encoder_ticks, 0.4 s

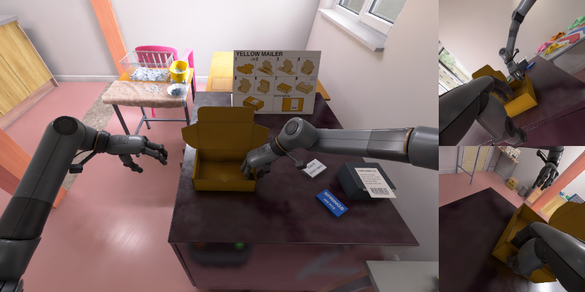R joints 74 62 -103 84 -39 41 96, 531 -128 907, -1 -3 -100, 4 100 -3, 5, tips 17 41 121, 25 63 124, 6 63 122, -14 43 57. L joints 12 39 3 106 95 -85 -56, 517 216 994, 7 -37 -93, -18 91 -38, 72, tips 17 -3 123, 28 -91 125, 6 -91 125, -13 -41 67. Torso joints 720. Base. Head 0 46. Camera 129 0 1477, 70 0 -72, 0 -100 0
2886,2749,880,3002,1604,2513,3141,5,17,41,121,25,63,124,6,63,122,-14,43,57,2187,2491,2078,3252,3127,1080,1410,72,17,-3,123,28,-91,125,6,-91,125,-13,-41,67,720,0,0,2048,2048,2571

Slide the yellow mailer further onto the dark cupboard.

2886,2746,880,2997,1605,2515,3140,12,17,38,121,25,67,124,6,67,122,-14,43,57,2190,2491,2077,3247,3127,1079,1409,72,17,-3,123,28,-91,125,6,-90,125,-13,-41,67,720,0,0,2048,2048,2570
